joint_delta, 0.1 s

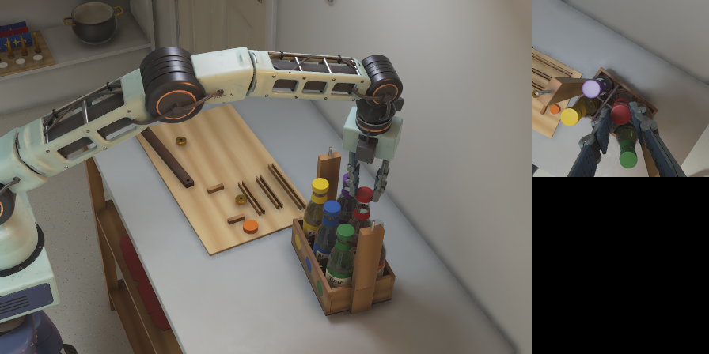R joints 16 56 10 48 -3 72 -55, 705 -113 235, 9 9 -99, 71 -70 0, 32. Torso joints 435. Base. Camera 35 -1055 1309, 32 66 -68, 91 -41 3

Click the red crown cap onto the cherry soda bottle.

R500500500500500500500468 B500500500
